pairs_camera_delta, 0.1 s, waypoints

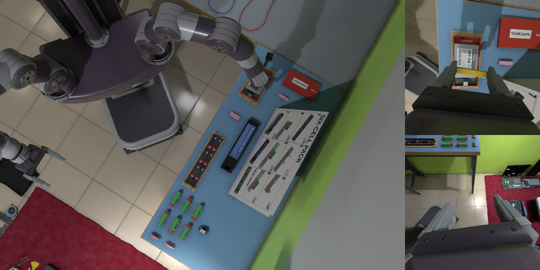R -544 133 1337, 55 50 67, -42 86 -30, 94. L 244 -224 1517, 22 -4 98, 79 60 -15, 69. Base. Camera 1537, 1 -16 -99

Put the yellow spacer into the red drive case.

R: position x=+0 y=+0 z=+0 rotation rx=+0.0 ry=+0.0 rz=+0.0 | L: position x=+16 y=-46 z=+28 rotation rx=+3.7 ry=-2.0 rz=-6.4 grip=-14 | base forward=-1 left=+1 turn_left=+0.0
